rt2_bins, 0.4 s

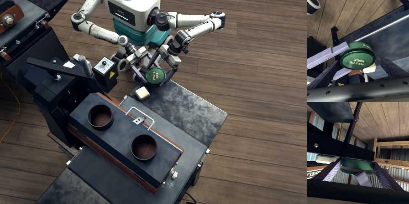R 350 379 844, 20 93 -31, -98 21 0, 105. L 355 400 869, 57 -22 -79, 36 93 0, 128. Camera 919 786 1914, -36 -26 -90, -58 81 0

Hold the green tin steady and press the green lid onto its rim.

0 128 128 128 128 128 128 65 129 127 140 128 128 128 1
